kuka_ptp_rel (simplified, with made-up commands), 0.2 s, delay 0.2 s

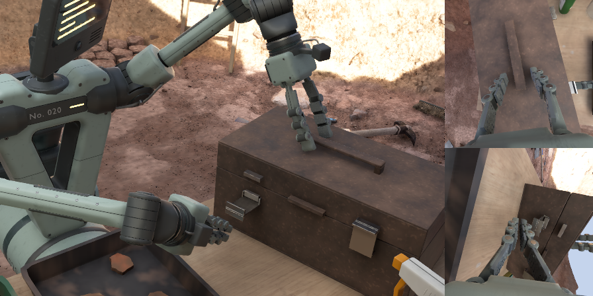R joints 106 19 -102 57 -21 74 -165, 635 73 67, -21 79 -58, -15 55 82, 5. L joints -33 141 57 83 107 -83 50, 639 280 205, 49 13 -86, 27 -96 0, 52. Torso joints 225. Camera 1253 -452 705, -67 55 -50, 61 79 6

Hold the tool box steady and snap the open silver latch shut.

R: PTP_REL {A1 -0.24, A2 -0.57, A3 0.09, A4 0.08, A5 -0.15, A6 -0.62, A7 0.26}
R: GRIP(7.3)
L: PTP_REL {A1 -0.22, A2 -0.23, A3 -0.24, A4 0.58, A5 -0.24, A6 0.49, A7 0.34}
L: GRIP(12.5)
